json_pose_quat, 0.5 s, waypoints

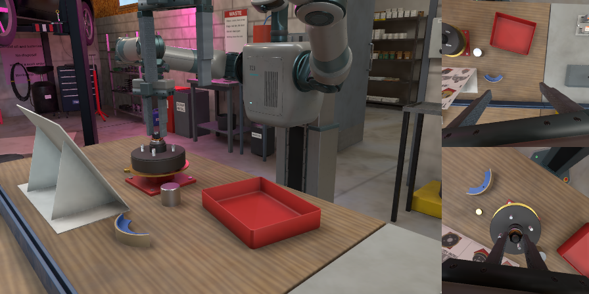R 549 -43 170, 0 0 -100, -43 90 0, 40. L 709 379 378, 0 0 -100, -24 97 0, 128. Camera 1043 963 437, -57 -77 -28, -80 60 -2
{"right": {"position": [0.549, -0.043, 0.170], "rotation": [0.002, -0.221, 0.975, -0.001], "gripper": 0.040}, "left": {"position": [0.709, 0.379, 0.378], "rotation": [0.000, -0.121, 0.993, -0.002], "gripper": 0.128}}

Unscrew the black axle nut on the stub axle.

{"right": {"rotation": [0.000, 0.393, 0.920, 0.001]}}
